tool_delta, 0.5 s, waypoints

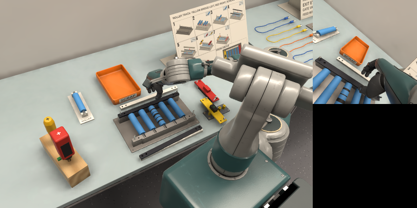R 36 777 733, 0 100 0, -50 0 87, 30, tips 15 24 124, 24 70 126, 7 69 125, -10 40 66, -21 39 59. Base. Camera 865, 4 75 66, 100 -6 0

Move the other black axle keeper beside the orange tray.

R501493539500501500500t500500500m500500500r500500500l500500500 B500500500
